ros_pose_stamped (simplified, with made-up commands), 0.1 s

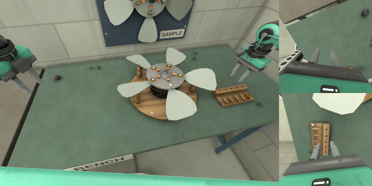R 605 -441 117, 0 1 -100, 89 45 0, 33. L 423 394 206, 0 0 -100, 97 -25 0, 40. Base. Head 3 50. Camera 131 4 533, 64 3 -77, 5 -100 0
right_pose: {position: {x: 0.6048, y: -0.4409, z: 0.1166}, orientation: {x: -0.523, y: -0.852, z: -0.004, w: 0.003}}
right_gripper: {position: 0.0334}
left_pose: {position: {x: 0.4231, y: 0.3938, z: 0.2056}, orientation: {x: 0.790, y: 0.613, z: 0.000, w: 0.001}}
left_gripper: {position: 0.0396}
base: {forward: 0.0000, left: 0.0000, turn_left: 0.000}
head: {pan: 0.048, tilt: 0.871}

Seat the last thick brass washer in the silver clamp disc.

right_pose: {position: {x: 0.5941, y: -0.4887, z: 0.0873}, orientation: {x: -0.534, y: -0.845, z: -0.004, w: 0.004}}
left_pose: {position: {x: 0.4228, y: 0.3938, z: 0.2054}, orientation: {x: 0.790, y: 0.613, z: 0.000, w: 0.001}}
base: {forward: -0.0001, left: 0.0002, turn_left: 0.000}
head: {pan: 0.045, tilt: 0.872}
